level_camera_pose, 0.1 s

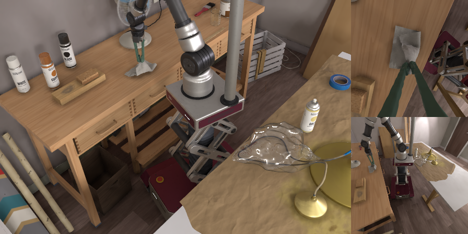R -230 1144 1662, -1 100 0, 98 1 -21, 1. Camera 2111, -2 69 72, 100 3 0
R442786666499600500598501479001

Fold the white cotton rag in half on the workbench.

R443786665499600500598501479000
